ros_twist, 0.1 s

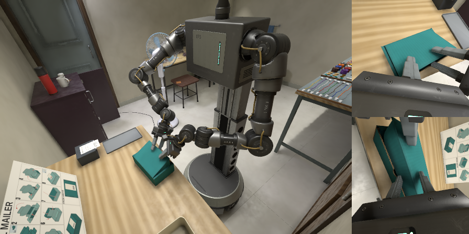R 480 -31 898, 66 30 -69, 72 1 70, 45. L 490 54 917, 61 -35 -71, -50 -87 0, 0. Base. Camera 690 583 1584, -41 -69 -60, -83 56 -8

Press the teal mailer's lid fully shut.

right_twist: {linear: {x: -0.099, y: -0.128, z: 0.106}, angular: {x: -0.02, y: -0.20, z: -0.09}}
right_gripper: {position: 0.049}
left_twist: {linear: {x: -0.002, y: -0.007, z: -0.005}, angular: {x: 0.00, y: 0.00, z: 0.00}}
left_gripper: {position: 0.000}
cmd_vel: {linear: {x: 0.000, y: 0.000}, angular: {z: 0.00}}
